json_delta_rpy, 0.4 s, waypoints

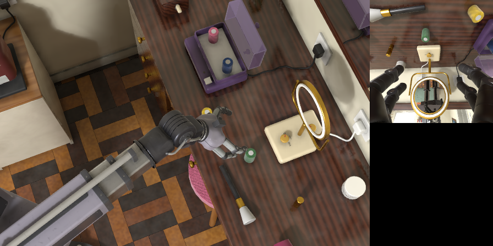R 422 616 1013, 45 43 -78, -69 72 0, 95, tips 18 -56 147, 18 56 147, -18 56 147, -18 -56 147. Camera 530 106 2505, -15 31 -94, 92 40 -2

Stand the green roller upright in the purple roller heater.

{"arm": {"position": {"x": 51.8, "y": 23.3, "z": 33.1}, "rotation": {"roll": 8.0, "pitch": -8.2, "yaw": 11.7}, "thumb": {"thumb_x": 0.0, "thumb_y": -0.8, "thumb_z": -0.5}, "index": {"index_x": 0.0, "index_y": -0.2, "index_z": 0.0}, "middle": {"middle_x": 0.0, "middle_y": -0.2, "middle_z": 0.0}, "ring": {"ring_x": 0.0, "ring_y": 0.1, "ring_z": 0.0}}}
